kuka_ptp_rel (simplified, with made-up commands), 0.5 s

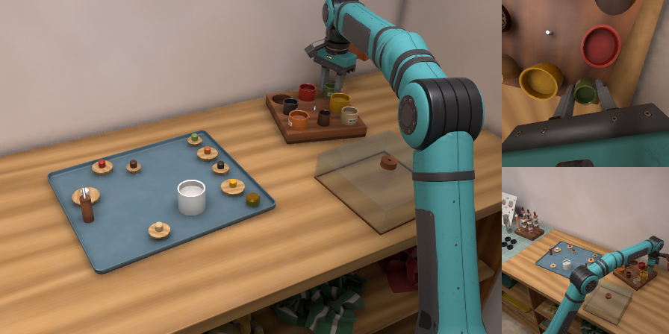R joints -2 29 68 0 83 58, 939 27 50, 0 0 -100, 83 56 0, 38. Base. Camera -353 460 748, 80 -13 -59, -13 -99 4

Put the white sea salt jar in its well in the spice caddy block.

PTP_REL {A1 -0.16, A2 -0.25, A3 -2.43, A4 0.00, A5 2.68, A6 0.16}
GRIP(45.5)
